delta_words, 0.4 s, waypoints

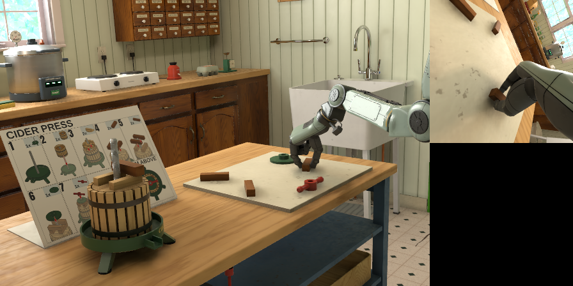R 273 449 1581, 11 94 31, -95 0 32, 8, tips 19 36 148, 21 74 150, 8 53 82, -13 49 73. Base. Camera 482, -1 23 97, 100 5 0

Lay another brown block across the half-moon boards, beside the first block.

R left 1 up 5 near 2 close 8t501511497i501489497m500500495r500502496
